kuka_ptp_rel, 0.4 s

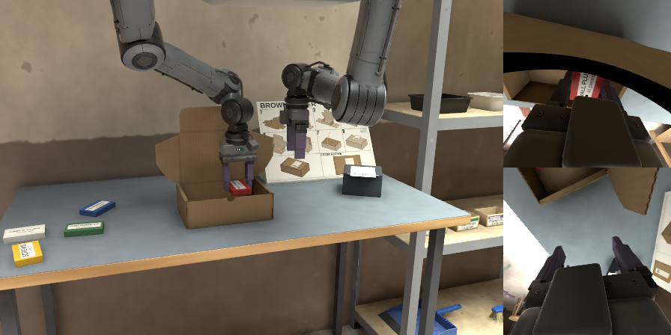R joints -3 -10 11 103 -47 -102 -45, 394 -208 172, 0 0 -100, 98 -18 0, 91. L joints 48 0 -87 57 -67 -36 138, 399 -36 83, 0 0 -100, -1 -100 0, 54. Torso joints 648. Base. Camera -779 305 467, 92 -30 -26, -31 -95 0

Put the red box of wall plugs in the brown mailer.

L: PTP_REL {A1 -2.80, A2 -4.41, A3 -2.66, A4 -12.57, A5 8.97, A6 3.33, A7 -9.14}
L: GRIP(44.8)
